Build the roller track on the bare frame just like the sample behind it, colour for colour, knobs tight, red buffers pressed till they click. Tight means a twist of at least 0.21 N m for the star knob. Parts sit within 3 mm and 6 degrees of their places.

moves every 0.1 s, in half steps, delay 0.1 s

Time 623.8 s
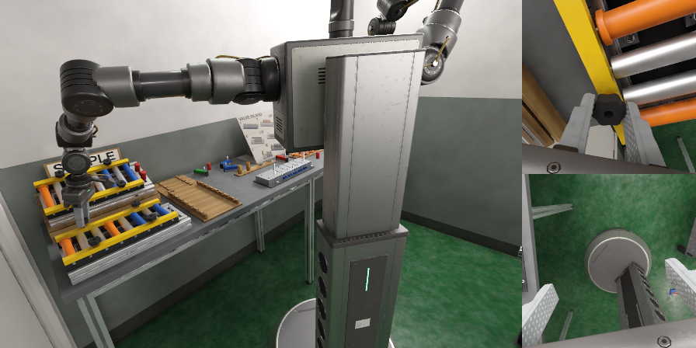C522 R614529526500600500589500454110e664430494 L348609434480598496521500402030e403505407

hold
hold
L500502500500544500500
L500502500500586500500
L500502500500614500500
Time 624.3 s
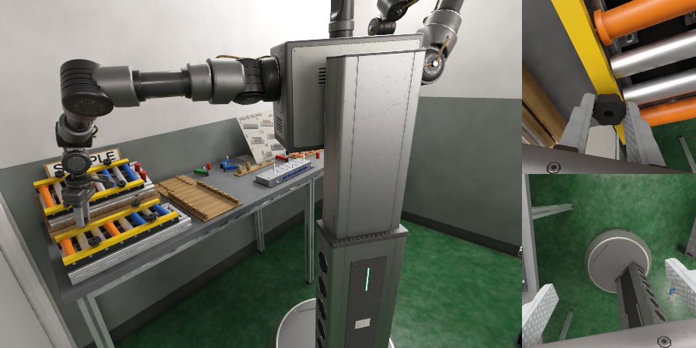C522 R614529526500600500589500454110e664430494 L348609434479598498512500401030e404504406

L500502500500620500500e505488489
L502502501500626500500
L502502501500626500500
L502502501500626500500
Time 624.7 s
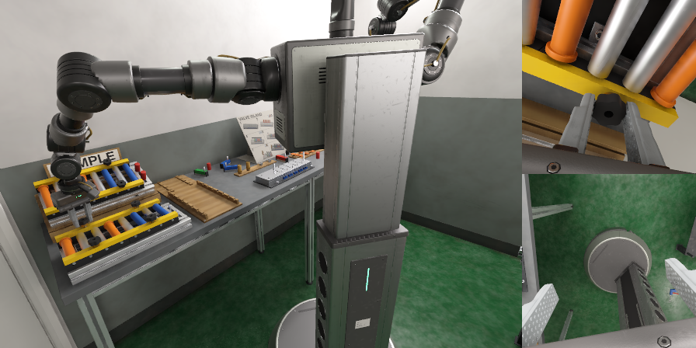C522 R614529526500600500589500454110e664430494 L348609434484598514436500423030e405501404

L502502501500626500500
L502502501499624502500
L503502499499622502500
L503502499499620502500
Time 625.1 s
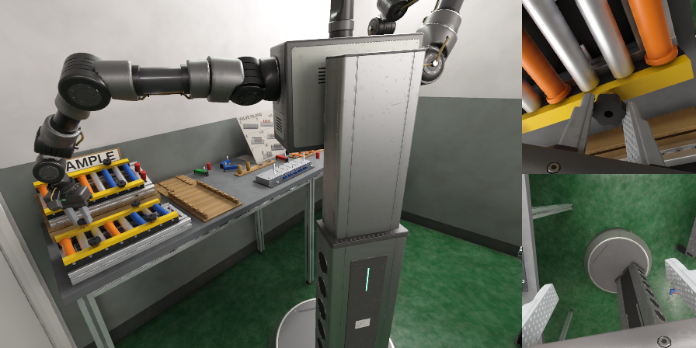C522 R614529526500600500589500454110e664430494 L349609434500598521400500500030e402501412

L503502499499616502500
L503502499500582500500
L503502499500542500500
L502502501500518500500
